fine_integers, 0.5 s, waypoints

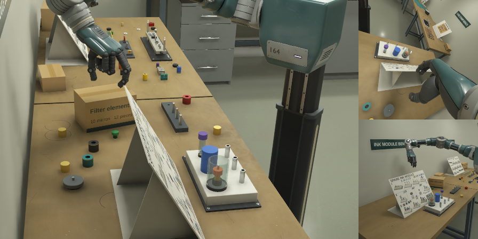R 616 -220 317, 0 0 -100, -30 95 0, 64, tips 15 8 124, 24 86 125, 6 87 125, -10 41 66, -21 39 60. Base. Camera 1503 671 803, -72 -54 -43, -61 79 5
61556,-22015,31730,-4721,31059,4,6373,1479,769,12410,2394,8626,12540,617,8658,12513,-958,4066,6627,-2143,3926,5974,0,0,0

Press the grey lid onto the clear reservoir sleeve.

67209,-28907,25926,8518,30217,77,6394,1485,741,12410,2349,8606,12537,617,8614,12511,-960,4082,6574,-2169,3939,5924,-6,7,-3
